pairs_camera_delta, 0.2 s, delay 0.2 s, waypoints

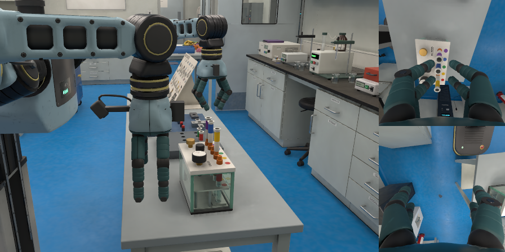R -61 79 587, 0 95 32, -6 -32 94, 112, tips 19 -66 131, 19 66 131, -19 66 131, -19 -66 131. L 66 -65 1046, 2 95 30, 97 -9 24, 26, tips 19 21 131, 19 -21 131, -19 -21 131, -19 21 131. Base. Camera 540, 0 -95 -32

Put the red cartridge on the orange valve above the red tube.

R: position x=+0 y=-1 z=+1 rotation rx=-0.1 ry=+0.0 rz=-0.1 | L: position x=-1 y=+2 z=+113 rotation rx=-3.1 ry=-10.6 rz=-5.8 grip=+1 thumb thumb_x=+0 thumb_y=+1 thumb_z=+0 index index_x=+0 index_y=-1 index_z=+0 middle middle_x=+0 middle_y=+0 middle_z=+0 ring ring_x=+0 ring_y=-1 ring_z=+0 | base forward=+0 left=-1 turn_left=+0.0
